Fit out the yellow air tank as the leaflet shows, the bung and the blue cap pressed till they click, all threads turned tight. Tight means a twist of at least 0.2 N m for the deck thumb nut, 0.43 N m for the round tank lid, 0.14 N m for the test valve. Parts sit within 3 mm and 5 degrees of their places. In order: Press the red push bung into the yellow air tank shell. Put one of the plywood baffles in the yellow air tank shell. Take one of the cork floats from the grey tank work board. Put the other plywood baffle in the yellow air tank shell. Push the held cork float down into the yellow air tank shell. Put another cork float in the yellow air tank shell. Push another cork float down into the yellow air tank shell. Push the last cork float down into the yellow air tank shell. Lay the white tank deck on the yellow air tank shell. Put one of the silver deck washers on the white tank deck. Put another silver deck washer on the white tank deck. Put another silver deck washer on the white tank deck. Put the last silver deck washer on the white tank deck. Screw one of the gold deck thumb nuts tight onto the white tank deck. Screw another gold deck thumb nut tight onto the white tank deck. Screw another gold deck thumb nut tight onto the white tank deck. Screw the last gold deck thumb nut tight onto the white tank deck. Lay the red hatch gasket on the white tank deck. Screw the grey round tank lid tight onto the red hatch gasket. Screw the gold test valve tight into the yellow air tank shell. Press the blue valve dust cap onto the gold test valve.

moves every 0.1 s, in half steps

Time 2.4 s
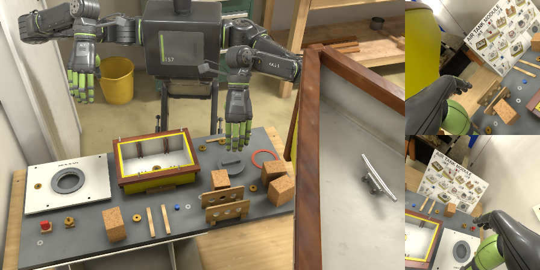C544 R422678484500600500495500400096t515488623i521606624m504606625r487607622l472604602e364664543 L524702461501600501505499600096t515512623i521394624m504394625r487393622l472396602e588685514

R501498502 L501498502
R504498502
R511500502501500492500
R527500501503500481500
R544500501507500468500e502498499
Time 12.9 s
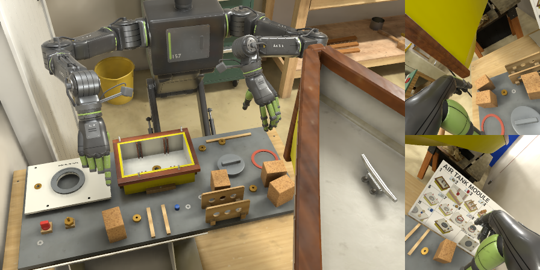C544 R437698424500600500523500403072t515488623i515605624m506545584r490540580l478540583e392667511 L546709486500600500447500585096t515512623i521394624m504394625r487393622l472396602e596678546

Rm500498493
Rm500500495l500501493
Rr500500498l500501497
R500498503t500504502i500492502r500501496l500500497
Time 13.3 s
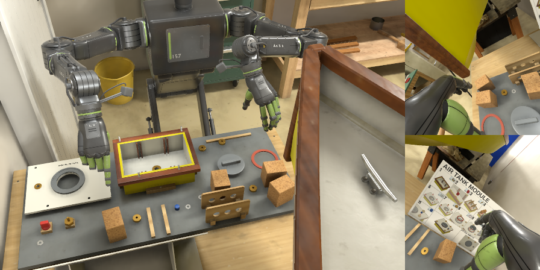C544 R437698424500600500523500403072t515488623i515605624m506544575r490540569l479539561e392667511 L546709486500600500447500585096t515512623i521394624m504394625r487393622l472396602e596678546

R484512501t500512502i500482502
R463530499t500513501l500500499
R437550497t500511501i500489500
R422564496t500507500i500490500
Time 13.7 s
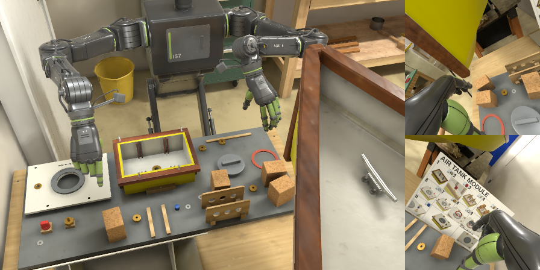C544 R430704423500600500524500403050t515501626i515587626m506544575r490540566l479539559e388671512 L546709486500600500447500585096t515512623i521394624m504394625r487393622l472396602e596678546

R413572495i500489500
R413572495t500502498i500489500
R413572495t500508499i500489499e474530518
R413574495t500510500i500494500
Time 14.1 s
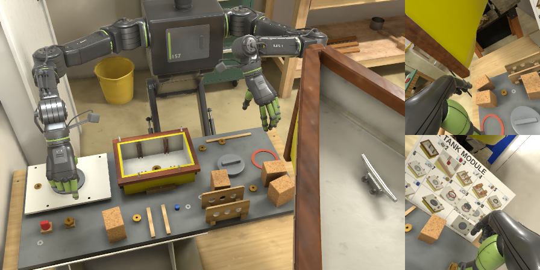C544 R410720422500600500524500403037t515507624i515573626m506544575r490540566l479539559e380679517 L546709486500600500447500585096t515512623i521394624m504394625r487393622l472396602e596678546

R413572495t500511500i500496500
R412572496t500511500
R418568494500498500500t500506500
R423564495t500509498i501488497m500500499r500500499l500500499
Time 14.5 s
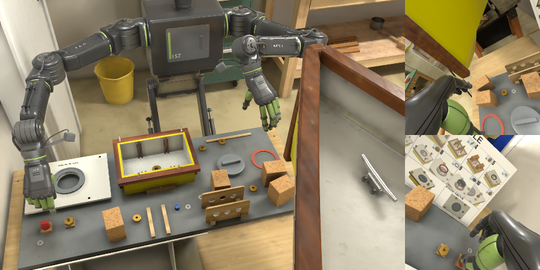C544 R391737420500600500524500403022t515520625i515570626m506544575r490540566l479539559e378686518 L546709486500600500447500585096t515512623i521394624m504394625r487393622l472396602e596678546

R439550496t500502500i500499500m500500499r499500500l501500500
R456536499t500509498i501492498r500500499
R468526500t501520495i502484495m500500497r500500497l500500498
R478516500t499500501i499505501m500500501r500500501l500500501
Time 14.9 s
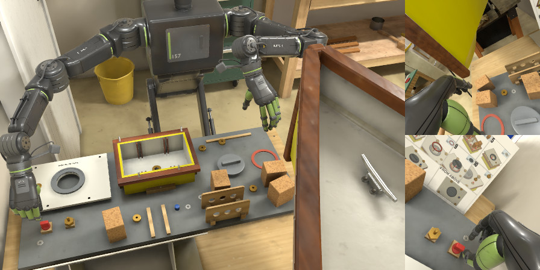C544 R380746419500600500525500403004t516532622i516558623m506544573r490540565l479539559e380691516 L546709486500600500447500585096t515512623i521394624m504394625r487393622l472396602e596678546

R490508502r500500501l500500501
Rt499489503m500500502
R502496503
hold
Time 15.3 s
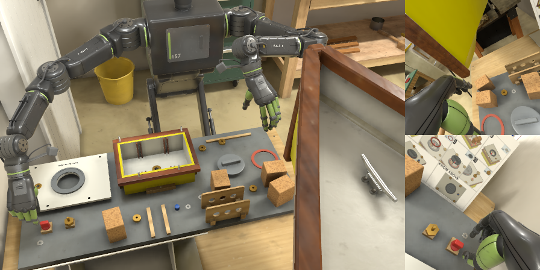C544 R379748419500600500524500403017t515525625i515569626m506544574r490540566l479539560e381692516 L546709486500600500447500585096t515512623i521394624m504394625r487393622l472396602e596678546

hold
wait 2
R503494500
hold
hold
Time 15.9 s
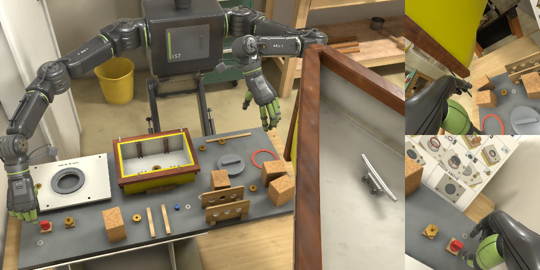C544 R379747419500600500525500403017t515524625i515569626m506544574r490540566l479539560e381692516 L546709486500600500447500585096t515512623i521394624m504394625r487393622l472396602e596678546

hold
R509514503
R516530501
R516536501
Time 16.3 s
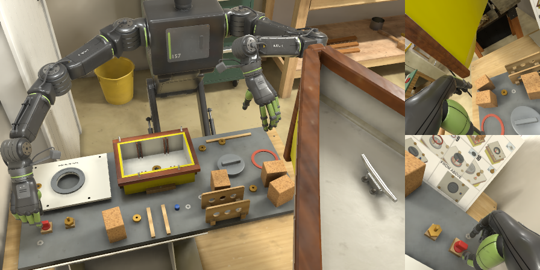C544 R381752419500600500525500403017t515524625i515569626m506544574r490540566l479539560e381693515 L546709486500600500447500585096t515512623i521394624m504394625r487393622l472396602e596678546

R511534502
R505528504e508508497
R501518504498502501500
R500506503
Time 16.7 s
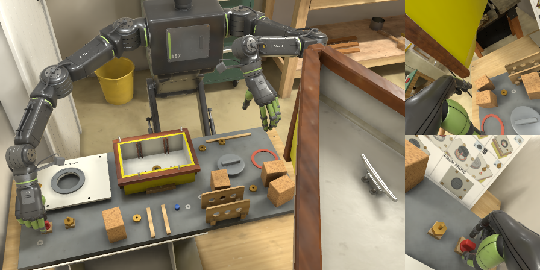C544 R381758419500600500524500403017t515524625i515569626m506544574r490540566l479539560e382695515 L546709486500600500447500585096t515512623i521394624m504394625r487393622l472396602e596678546

R502500503500500500500
hold
hold
Rt500507500i500494500
hold
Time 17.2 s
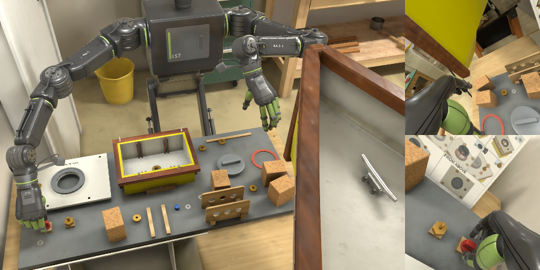C544 R381758418500600500524500403015t515526625i515568626m506544574r490540566l479539560e382696515 L546709486500600500447500585096t515512623i521394624m504394625r487393622l472396602e596678546

Rt500507500i500494500
Rt501506500i501494500
Rt500505500i501494500
Rt500505500i501494500
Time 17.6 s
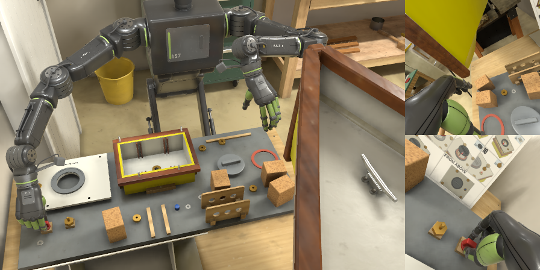C544 R381758419500600500524500403003t515534625i516560626m506544574r490540566l479539560e382696515 L546709486500600500447500585096t515512623i521394624m504394625r487393622l472396602e596678546

Rt500501500i501494500
Rt501507498i501493498
Rt502518493i503483493m500500497r500500498l500500498
Rt503529487i504475487r500500497
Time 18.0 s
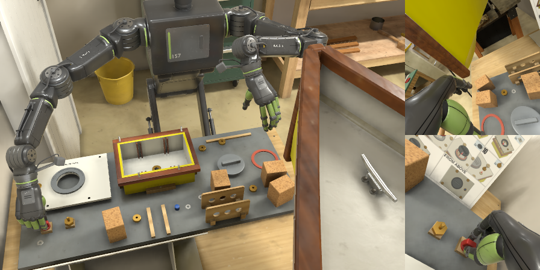C544 R381758418500600500524500403000t515535625i517557626m506544574r490540565l479539559e382696515 L546709486500600500447500585096t515512623i521394624m504394625r487393622l472396602e596678546

Rt503529487i504473486m500500497r500500497l501500497
Ri504472486m500500497r500500497
Rt505527488m500500497r500500497l501501498
Rm500500497r500500497l501500498
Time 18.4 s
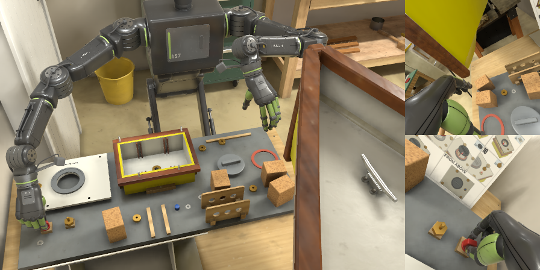C544 R381758419500600500524500403000t513537624i517557626m506544569r490540561l479539556e382696515 L546709486500600500447500585096t515512623i521394624m504394625r487393622l472396602e596678546

Rt507528488m500500497r500500497l500500498
hold
R503484505m500500497r500501497l500500498
R509470506
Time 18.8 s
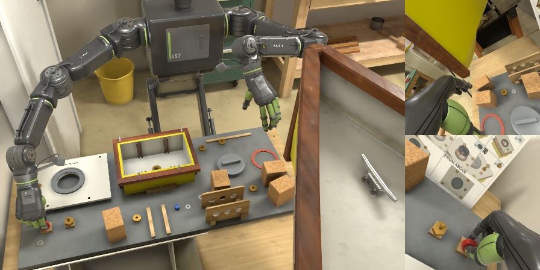C544 R382757419500600500524500403000t513537624i517557626m506544566r490540558l479540553e382695515 L546709486500600500447500585096t515512623i521394624m504394625r487393622l472396602e596678546

R524456510m500500497l500501498
R540444516
R560430524t508528487m500501498r499501499l500501499
R575420528
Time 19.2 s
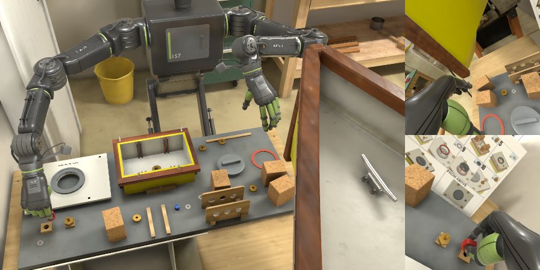C544 R390746421500600500524500403000t514537624i517557626m506544563r490541557l478541552e377689519 L546709486500600500447500585096t515512623i521394624m504394625r487393622l472396602e596678546

R584416529
R583420532r500502499l500501499e495464506
R588428539e496464508
R591442546
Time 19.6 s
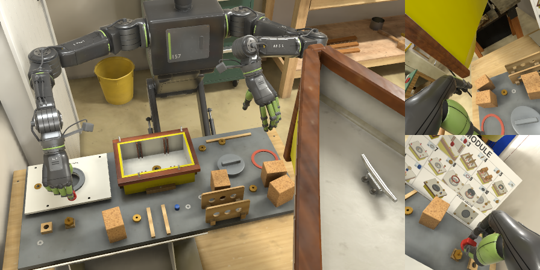C544 R405731427500600499524500403000t516537624i516557626m506545562r490543556l478541551e374682522 L546709486500600500447500585096t515512623i521394624m504394625r487393622l472396602e596679546

R593460557
R595478566
R594494571t503528487
R590508576
